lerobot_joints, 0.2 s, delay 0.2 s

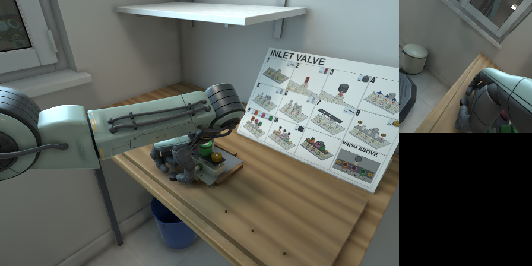R joints 70 12 77 36 -105 -110, 318 -329 25, 2 3 -100, 71 71 3, 18, tips 23 31 129, 23 82 131, 8 53 89, -13 48 79. Torso joints 784. Base. Camera -176 -351 448, 85 -8 -52, -11 -99 -2
{"j1.pos": 69.8, "j2.pos": 12.4, "j3.pos": 77.3, "j4.pos": 36.1, "j5.pos": -105.2, "j6.pos": -109.9, "grip.pos": 15, "thumb_x.pos": 22.5, "thumb_y.pos": 30.6, "thumb_z.pos": 129.0, "index_x.pos": 23.2, "index_y.pos": 82.1, "index_z.pos": 130.6, "middle_x.pos": 8.3, "middle_y.pos": 52.6, "middle_z.pos": 89.2, "ring_x.pos": -13.4, "ring_y.pos": 48.5, "ring_z.pos": 79.4, "t1.pos": 784.2, "forward.pos": 0.0, "left.pos": 0.0, "turn_left.pos": 0.0}

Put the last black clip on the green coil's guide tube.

{"j1.pos": 69.7, "j2.pos": 12.3, "j3.pos": 76.4, "j4.pos": 35.7, "j5.pos": -104.0, "j6.pos": -110.7, "grip.pos": 8, "thumb_x.pos": 22.5, "thumb_y.pos": 35.6, "thumb_z.pos": 129.0, "index_x.pos": 23.7, "index_y.pos": 75.8, "index_z.pos": 130.6, "middle_x.pos": 8.3, "middle_y.pos": 52.6, "middle_z.pos": 89.3, "ring_x.pos": -13.4, "ring_y.pos": 48.5, "ring_z.pos": 78.7, "t1.pos": 784.2, "forward.pos": 0.0, "left.pos": 0.0, "turn_left.pos": 0.0}
